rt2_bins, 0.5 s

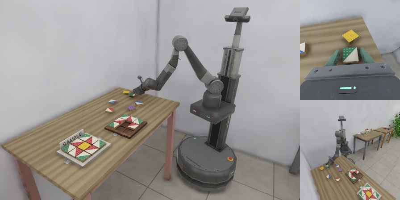R 512 -468 30, 18 -80 -58, -98 -22 0, 67. Base. Camera 1351 738 666, -59 -69 -43, -76 65 1

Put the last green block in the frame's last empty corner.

0 128 128 125 128 128 128 165 128 128 128
